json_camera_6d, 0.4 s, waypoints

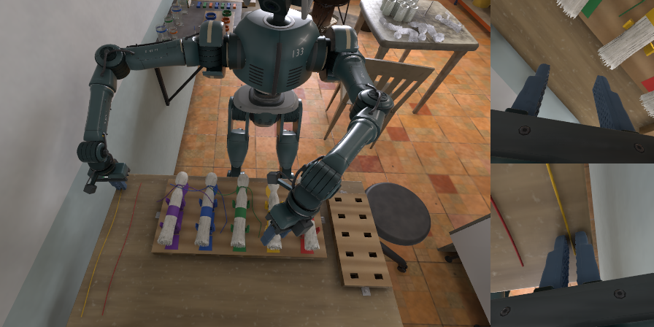R -453 83 883, -2 56 83, -100 1 -3, 10. L 72 179 597, -35 70 62, 80 -13 59, 50. Base. Camera 771, 2 -56 -83
{"right": {"position": [-0.453, 0.083, 0.883], "rotation": [0.028, 0.829, -0.559, -0.999, 0.011, -0.035], "gripper": 0.010}, "left": {"position": [0.072, 0.179, 0.597], "rotation": [-0.492, -0.703, 0.514, 0.797, -0.125, 0.591], "gripper": 0.050}, "base": [0.000, 0.000, 0.000]}

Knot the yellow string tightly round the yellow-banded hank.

{"right": {"position": [-0.453, 0.083, 0.884], "rotation": [0.028, 0.831, -0.556, -0.999, 0.010, -0.035], "gripper": 0.000}, "left": {"position": [0.071, 0.179, 0.597], "rotation": [-0.492, -0.708, 0.507, 0.795, -0.127, 0.594], "gripper": 0.050}, "base": [0.000, 0.000, 0.000]}
